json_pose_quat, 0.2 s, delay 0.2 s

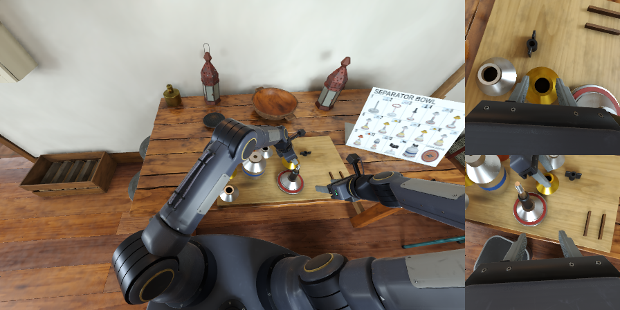R 383 -300 162, 45 25 -86, 48 -88 0, 60. L 581 -223 51, 18 -52 -83, -95 -32 0, 50. Base. Camera 46 7 755, 59 7 -81, 12 -99 0
{"right": {"position": [0.383, -0.300, 0.162], "rotation": [0.067, -0.934, -0.240, -0.257], "gripper": 0.060}, "left": {"position": [0.581, -0.223, 0.051], "rotation": [0.168, 0.779, -0.557, 0.233], "gripper": 0.050}, "base": [0.000, 0.000, 0.000]}

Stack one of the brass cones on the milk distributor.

{"right": {"position": [0.383, -0.299, 0.162]}, "left": {"position": [0.581, -0.223, 0.056], "gripper": 0.027}}
